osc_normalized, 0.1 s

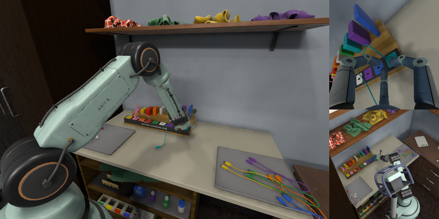R 681 -159 90, 82 9 -57, -51 -35 -79, 21, tips 0 -18 132, 15 12 133, -15 9 133. Base. Camera -144 -360 551, 85 35 -40, 38 -93 0

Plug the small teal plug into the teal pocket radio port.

[-0.026, -0.005, 0.023, 0.000, 0.000, 0.000, 0.72, 0.000, 0.000, 0.000, 0.000, 0.000, 0.000, 0.000, 0.000, 0.000, 0.000, 0.000, 0.000]
